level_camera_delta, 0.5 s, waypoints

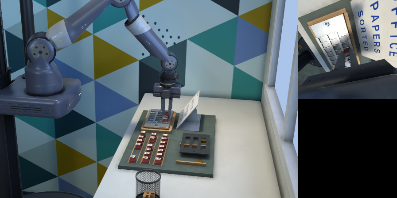R 86 712 1716, 0 100 0, 99 1 -16, 16. Base. Camera 785, 1 36 93, 100 -2 0

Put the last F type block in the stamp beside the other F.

R501505503500500500495 B500500500
